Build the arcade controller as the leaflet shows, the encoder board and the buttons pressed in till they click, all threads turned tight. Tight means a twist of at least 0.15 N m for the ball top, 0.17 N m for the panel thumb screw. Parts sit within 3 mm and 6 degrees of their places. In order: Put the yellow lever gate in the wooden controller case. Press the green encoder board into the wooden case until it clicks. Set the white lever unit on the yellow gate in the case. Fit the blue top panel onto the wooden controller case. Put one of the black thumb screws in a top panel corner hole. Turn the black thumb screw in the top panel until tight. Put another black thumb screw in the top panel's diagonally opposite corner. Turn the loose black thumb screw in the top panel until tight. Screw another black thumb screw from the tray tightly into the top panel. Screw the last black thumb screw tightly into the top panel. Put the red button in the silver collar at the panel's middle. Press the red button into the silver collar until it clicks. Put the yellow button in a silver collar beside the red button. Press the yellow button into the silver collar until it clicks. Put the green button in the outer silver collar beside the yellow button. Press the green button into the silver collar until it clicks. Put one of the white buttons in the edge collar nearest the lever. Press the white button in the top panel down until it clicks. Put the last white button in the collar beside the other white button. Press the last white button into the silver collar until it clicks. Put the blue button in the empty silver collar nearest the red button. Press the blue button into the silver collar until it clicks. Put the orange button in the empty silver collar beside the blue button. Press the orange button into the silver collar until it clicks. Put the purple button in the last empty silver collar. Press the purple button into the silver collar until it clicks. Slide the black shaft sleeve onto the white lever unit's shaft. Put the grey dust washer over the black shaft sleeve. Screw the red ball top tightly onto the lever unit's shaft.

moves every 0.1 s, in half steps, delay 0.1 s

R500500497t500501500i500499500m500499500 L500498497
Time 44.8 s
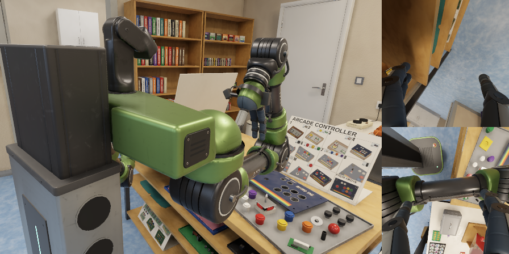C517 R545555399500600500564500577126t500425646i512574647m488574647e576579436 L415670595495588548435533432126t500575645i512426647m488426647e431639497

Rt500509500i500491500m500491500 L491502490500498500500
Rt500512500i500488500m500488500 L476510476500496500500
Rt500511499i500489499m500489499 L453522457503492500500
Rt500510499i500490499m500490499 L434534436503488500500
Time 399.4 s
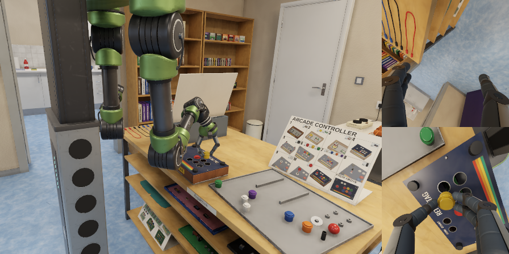C517 R528616521501600499401501485025t500479645i512521646m488521646e488584438 L384608600483583552451539422126t500575645i512426647m488426647e421585506

R486500517
hold
hold
hold
hold
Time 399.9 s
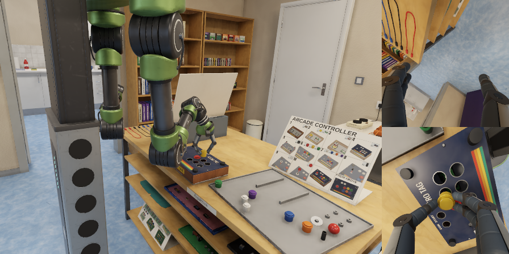C517 R526616525500600500402500480025t500479645i512521646m488521646e488583441 L384608600483583552451539422126t500575645i512426647m488426647e421585506

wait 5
R500502496508500503500
R502506494516500505500
R503510492526500507500
R504514490532500509500
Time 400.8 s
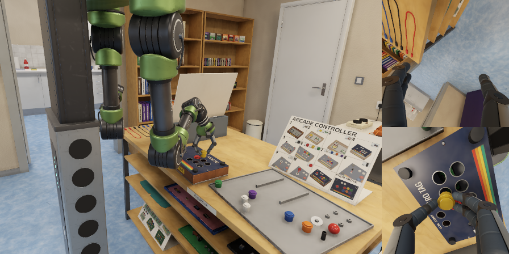C517 R526616525499600504402499480025t500479645i512521646m488521646e488584439 L384608600483583552451539422126t500575645i512426647m488426647e421585506

R502520489528500508500
R501522491522500507500
R499522494514500504500
R499518497
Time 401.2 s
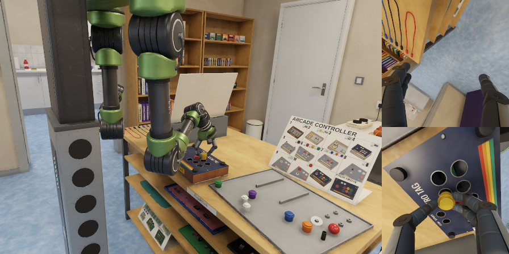C517 R526620524494598519402498480025t500479645i512521646m488521646e487585430 L384608600483583552451539422126t500575645i512426647m488426647e421585506

R499512497
R500506496
R502500494
R501500491498500499500
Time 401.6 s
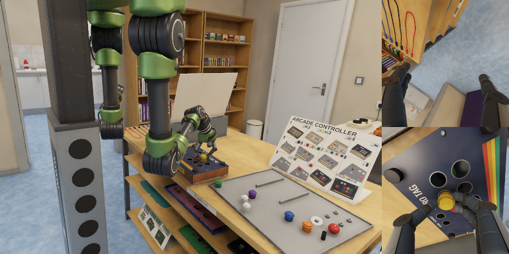C517 R526622524494598521402498480025t500479645i512521646m488521646e486585428 L384608600483583552451539422126t500575645i512426647m488426647e421585506

R499500497488500497500
R498502503474500496500
R497504508467500493500
R496506510467500493500
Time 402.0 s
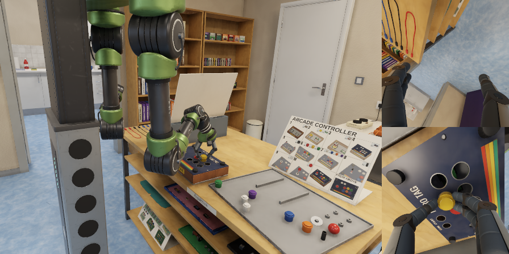C517 R526622523495599514402498480025t500479645i512521646m488521646e487585431 L384608600483583552451539422126t500575645i512426647m488426647e421585506

R497508505477500495500
R498508503
hold
hold
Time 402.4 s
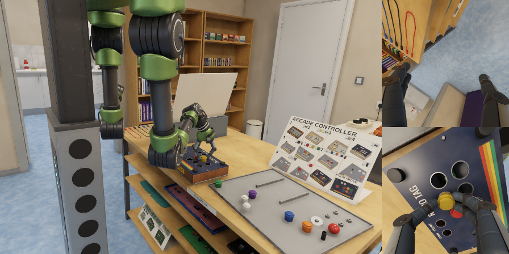C517 R526624525498600501402498480025t500479645i512521646m488521646e488584438 L384608600483583552451539422126t500575645i512426647m488426647e421585506

R499500497
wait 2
Rt500505499i500495499m500495499
Rt500499500i500499500m500499500
Rt500499500i500502500m500501500
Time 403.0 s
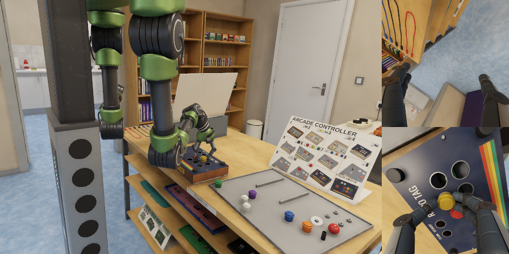C517 R526624525498600501402498480025t500479645i512521646m488521646e488584439 L384608600483583552451539422126t500575645i512426647m488426647e421585506

Rt500498500i500503500m500503500
Rt500497500i500504500m500504500
Rt500496500i500504500m500504500
Rm500503500
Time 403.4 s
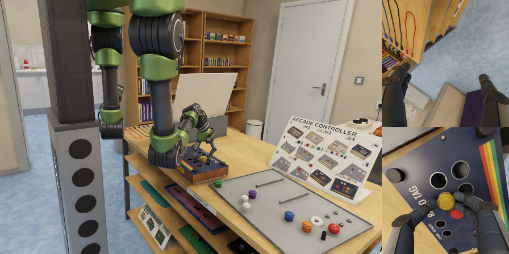C517 R526624525498600501402498480031t500476645i512524647m488523647e488584439 L384608600483583552451539422126t500575645i512426647m488426647e421585506

hold
Rt500499500m500501500
hold
R498486496499500502500
R495464497
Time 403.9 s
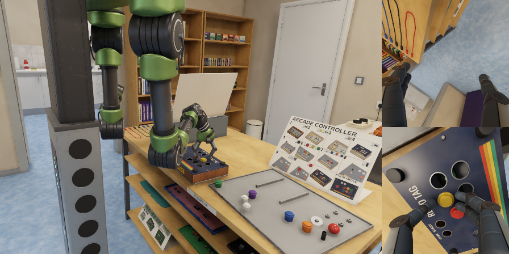C517 R526624525498600501402498480037t500473646i512527647m488526647e488584439 L384608600483583552451539422126t500575645i512426647m488426647e421585506

R484456495497500508500
R465466492495500518500
R459490490493498522500
R465514492
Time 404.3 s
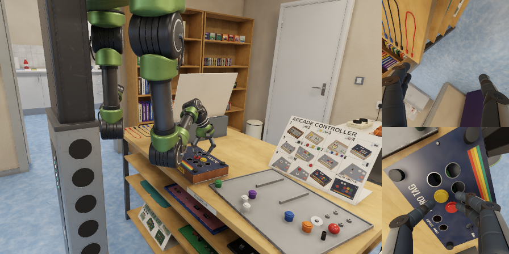C517 R523618524492600499402492480037t500472646i512527647m488526647e488583440 L384608600483583552451539422126t500575645i512426647m488426647e421585506

R480526494496500510500
R493526496
R498520496
R499520497t500499500
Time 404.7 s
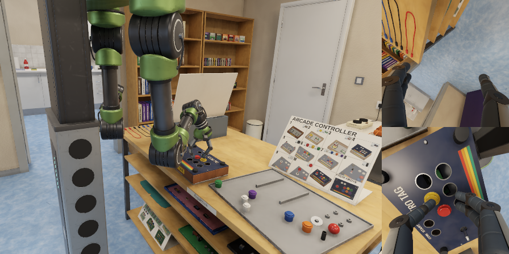C517 R520621523487599497403487480036t500473645i512527647m488526647e488583440 L384608600483583552451539422126t500575645i512426647m488426647e421585506

R498520496t500498501
hold
Rt500496502
hold
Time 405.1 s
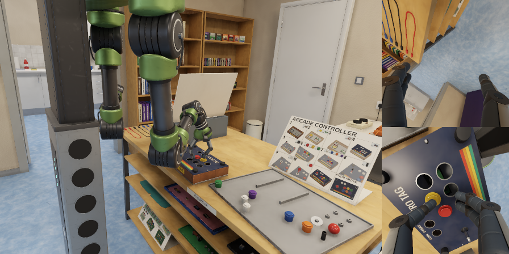C517 R520622523488599498403488480035t500474644i512527647m488526647e488583440 L384608600483583552451539422126t500575645i512426647m488426647e421585506

Rt500495503
hold
R496512495t500494503
R497490493
R501464487t500490502i500504500m500504500
R520442461500504500500t500490502
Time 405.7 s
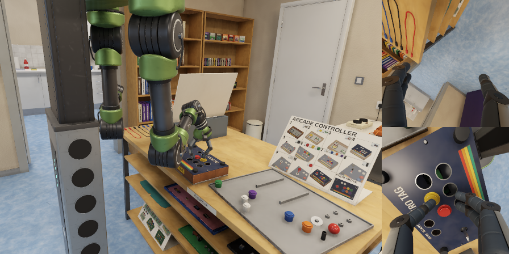C517 R519621523488599498403488480036t500473646i512527647m488526647e488583440 L383608600483583552451539422126t500575645i512426647m488426647e421585506

R539430432500508496500t500496500
R553440401501514491500t500502499
R560460387499516490500
R564494384500518488500t500503499
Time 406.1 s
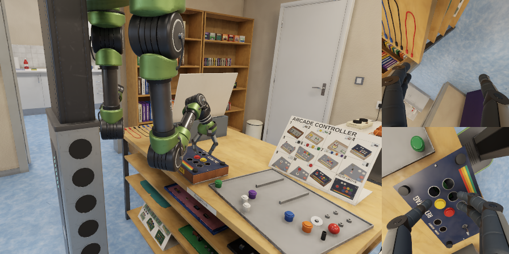C517 R526611513490599498402490485047t500466647i512531647m488530647e488584436 L384608600483583552451539422126t500575645i512426647m488426647e421585506

R562530388500516488500
R558560397500516488500
R553576406500516488500
R542572423501514491500
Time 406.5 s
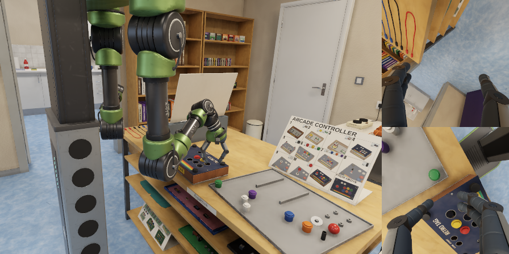C517 R536616495496600499400496494045t500468646i512531647m488530647e484585423 L384608600483583552451539422126t500575645i512426647m488426647e421585506

R531558439501510491500
R518536461
hold
hold
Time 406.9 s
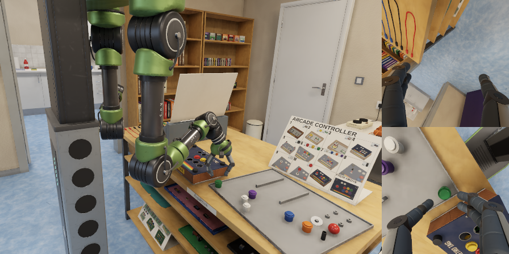C517 R541625486500600500400500500045t500468646i512531647m488530647e480585414 L384608600483583552451539422126t500575645i512426647m488426647e421585506

hold
hold
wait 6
R502520501
R502538501
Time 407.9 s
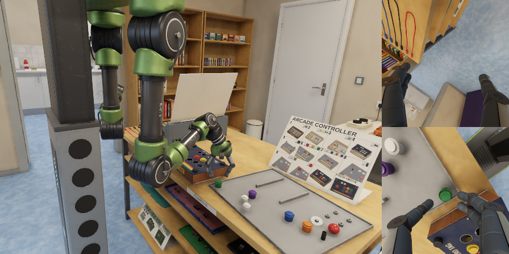C517 R541625486500600500400500500045t500468646i512531647m488530647e479585414 L384608600483583552451539422126t500575645i512426647m488426647e421585506

R502554501
R500552500
R501538498
hold
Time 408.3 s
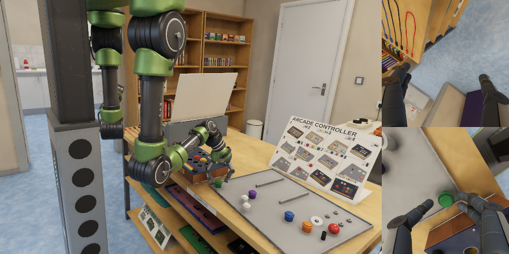C517 R542633486500600500400500500045t500468646i512531647m488530647e479585413 L384608600483583552451539422126t500575645i512426647m488426647e421585506

hold
R498500499t500505500i500496500m500495500
Rt500513500i500488500m500487500
Rt500513500i500488500
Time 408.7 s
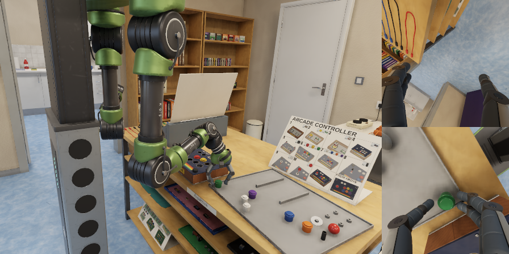C517 R542635486500600500400500500043t500469646i512530647m488530647e479585413 L384608600483583552451539422126t500575645i512426647m488426647e421585506

Rt500505500m500492500
Rt500504498i500498499m500497498
Rt500508496i500496498m500494497
Rt500512495i500494497m500492497
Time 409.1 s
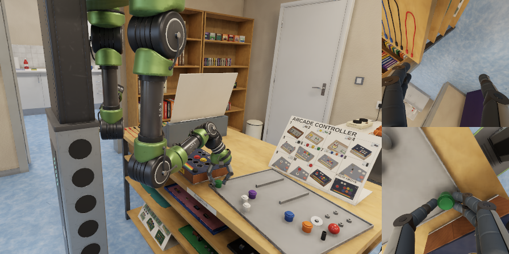C517 R542635486500600500400500500027t500477646i512522647m488521647e479585413 L384608600483583552451539422126t500575645i512426647m488426647e421585506

Rt500510496
Rt500510497i500492497m500490497
hold
hold
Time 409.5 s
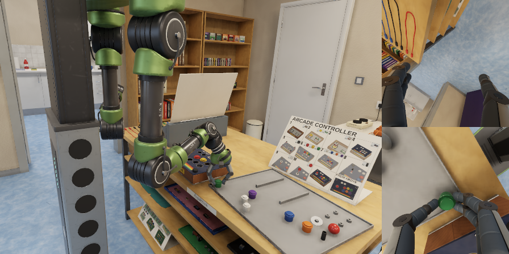C517 R542635486500600500400500500025t500479645i512522646m488522647e479585413 L384608600483583552451539422126t500575645i512426647m488426647e421585506

R499474497
R499446502
R493410515500496500500
R488390530500494500500
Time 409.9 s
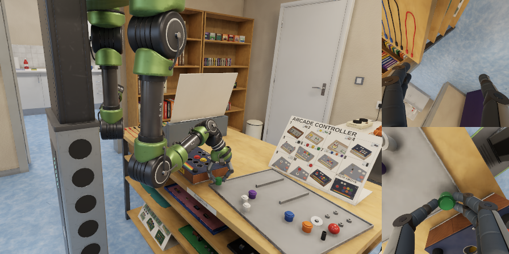C517 R542630486500600500400500500025t500479645i512522646m488521647e479585413 L384608600483583552451539422126t500575645i512426647m488426647e421585506

R481376545500490500500
R478376557500486500500
R469396575499482502500
R464428591499480502500
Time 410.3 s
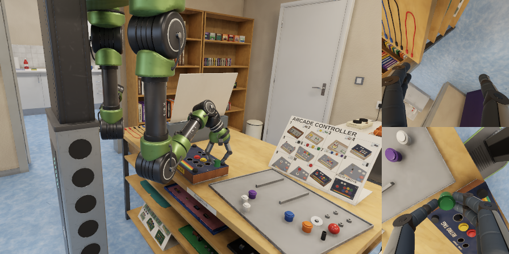C517 R539611494501600500400501494025t500479645i512522646m488521647e483585420 L384608600483583552451539422126t500575645i512426647m488426647e421585506

R461484598499480502500
R463536595500482500500
R468562577502486501500
R476562556502490501500
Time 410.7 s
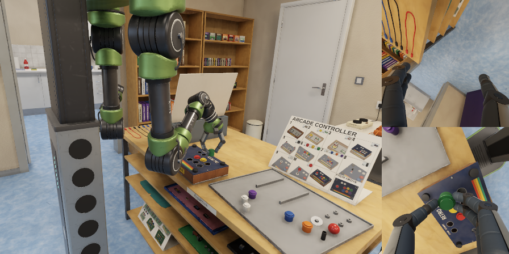C517 R533609510500600499401500483025t500479645i512522646m488521647e487585431 L384608600483583552451539422126t500575645i512426647m488426647e421585506

R485542531
hold
hold
hold
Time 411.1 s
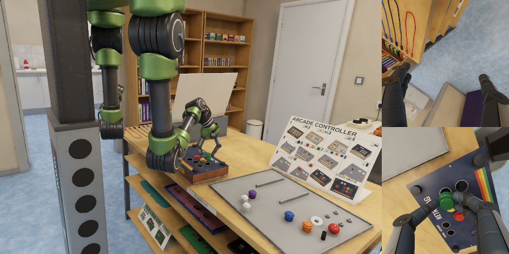C517 R531615515500600499402500480025t500479645i512522646m488521647e488584434 L384608600483583552451539422126t500575645i512426647m488426647e421585506

hold
hold
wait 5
R500502500494500498500
R500506500487500499500
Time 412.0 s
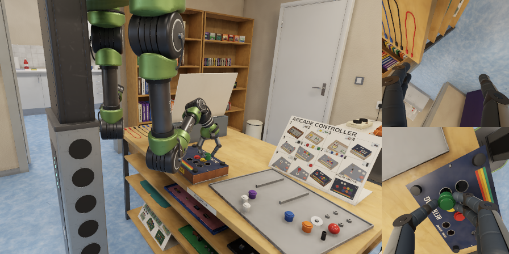C517 R531616515500600500402500480025t500479645i512522646m488521647e488584433 L384608600483583552451539422126t500575645i512426647m488426647e421585506

R500512504479500499500
R500514504474500500500
R498520503477500499500
R499522502481500500500
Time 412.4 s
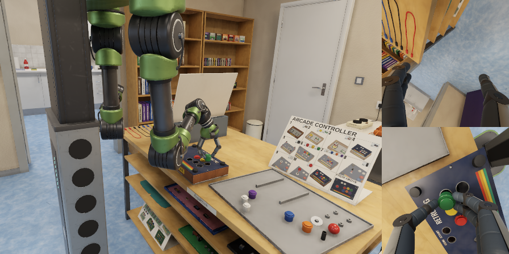C517 R531618516500599488402498480025t500479645i512522646m488521647e489584438 L384608600483583552451539422126t500575645i512426647m488426647e421585506

R498522499
R499518497
R499512497
R498506499
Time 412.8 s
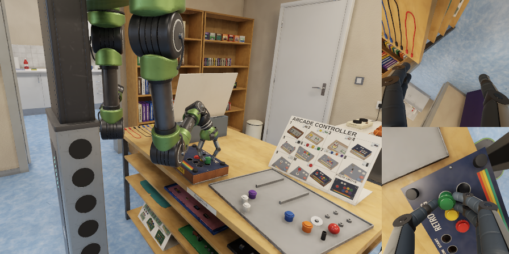C517 R531621516500598482402497480025t500479645i512522646m488521647e489583441 L384608600483583552451539422126t500575645i512426647m488426647e421585506

R499502502
R498500503503500499500
R500500500513500501500
R500502493526500504500
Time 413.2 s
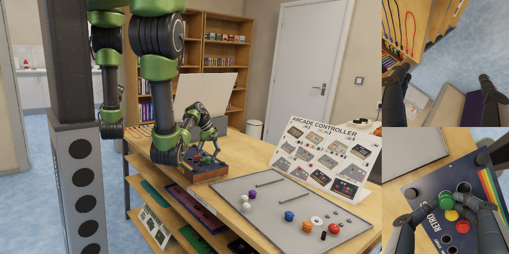C517 R530622517501598482402497480025t500479645i512522646m488521647e489583442 L384608600483583552451539422126t500575645i512426647m488426647e421585506

R501504487533500507500
R502506485533500507500
R503508488523500505500
R501510491
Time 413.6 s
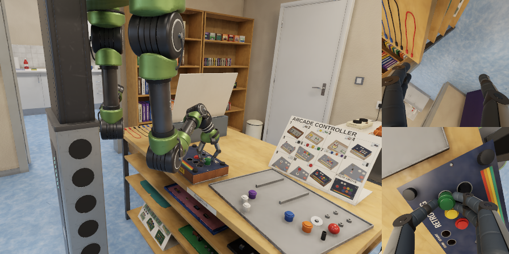C517 R531623516497600499402497480025t500479645i512522646m488521646e488584434 L384608600483583552451539422126t500575645i512426647m488426647e421585506

hold
R499504497
hold
R499500497
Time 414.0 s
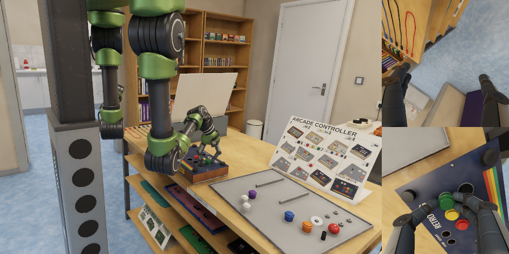C517 R531624515496600502402497480025t500479645i512522646m488521646e487585431 L384608600483583552451539422126t500575645i512426647m488426647e421585506

hold
hold
Rt500505499i500496499m500495498
Rt500501500i500499500m500499500
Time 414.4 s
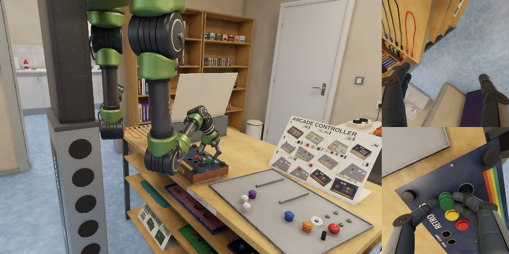C517 R531624515496600502402497480025t500479645i512522646m488521646e487585431 L384608600483583552451539422126t500575645i512426647m488426647e421585506

Rt500499500i500502500m500502500
Rt500498500i500503500m500503500
Rt500497500i500504500m500504500
hold
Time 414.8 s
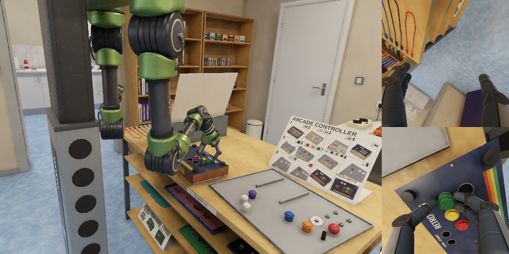C517 R531624515496600502402497480030t500477645i512524646m488524647e487585431 L384608600483583552451539422126t500575645i512426647m488426647e421585506

Rt500497500i500501500
Rt500497500i500501500
R498486496m500501500
R495464497499500502500
R482454495497500508500
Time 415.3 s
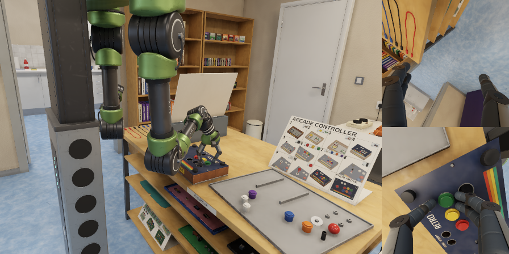C517 R531624515496600502402497480036t500473645i512526646m488526647e487585431 L384608600483583552451539422126t500575645i512426647m488426647e421585506

R464464494492500516500
R456490491491500518500
R465516492493500515500
R480528494
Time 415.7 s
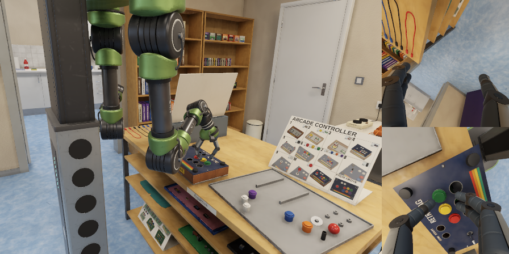C517 R527618514490600499403490480037t500472645i512527646m488527647e488584433 L384608600483583552451539422126t500575645i512426647m488426647e421585506

R492526495
R498520496499500502500
R498518496
R498520496t500499501
